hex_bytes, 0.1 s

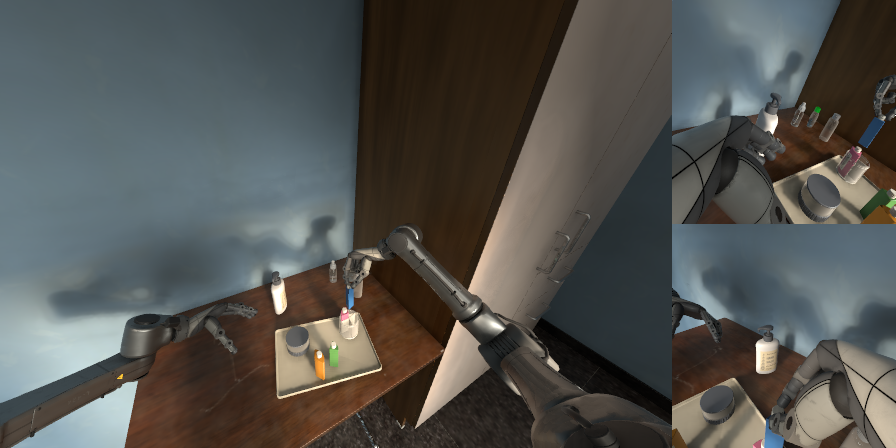R 49 521 551, -33 88 -33, -73 -1 69, 0, tips 17 40 134, 17 66 135, 7 48 68, -11 47 60. L -273 600 441, 81 57 -9, -10 -1 -99, 104, tips 9 10 133, 25 -112 135, 6 -113 135, -11 -113 131. Base. Camera 742, 0 48 87, 100 0 0

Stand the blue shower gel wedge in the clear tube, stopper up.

8047FF7FA800800800FFF800800800800800800800800800800800800800800800800800800000800800800800800800800800800800800800800800800
